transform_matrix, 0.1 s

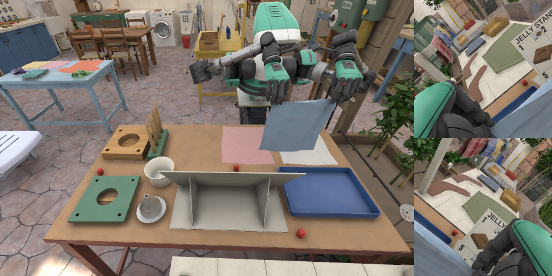R 574 -67 334, 20 5 -98, 97 10 21, 0, tips 15 35 124, 20 48 124, 4 52 124, -13 46 122, -28 49 109. L 573 131 335, 20 -6 -98, -97 14 -21, 0, tips 13 -46 123, 22 -52 126, 3 -50 126, -13 -47 122, -27 -49 109. Base. Camera 1224 -306 696, -77 -4 -63, -2 100 -3
right matrix: -0.109 0.973 0.204 0.574 0.994 0.100 0.053 -0.067 0.031 0.208 -0.978 0.334; gripper: 0.000; thumb: 0.015 0.035 0.124; index: 0.020 0.048 0.124; middle: 0.004 0.052 0.124; ring: -0.013 0.046 0.122; little: -0.028 0.049 0.109
left matrix: -0.145 -0.969 0.200 0.573 -0.989 0.136 -0.057 0.131 0.028 -0.206 -0.978 0.335; gripper: 0.000; thumb: 0.013 -0.046 0.123; index: 0.022 -0.052 0.126; middle: 0.003 -0.050 0.126; ring: -0.013 -0.047 0.122; little: -0.027 -0.049 0.109
base: 0.000 0.000 0.000

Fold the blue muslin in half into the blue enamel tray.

right thumb: 0.016 0.046 0.120; index: 0.020 0.040 0.122; middle: 0.004 0.051 0.124; little: -0.027 0.049 0.109
left matrix: -0.145 -0.969 0.200 0.573 -0.989 0.136 -0.057 0.132 0.028 -0.206 -0.978 0.335; gripper: 0.001; thumb: 0.023 -0.091 0.089; index: 0.017 -0.020 0.108; middle: 0.005 -0.035 0.116; little: -0.027 -0.050 0.109
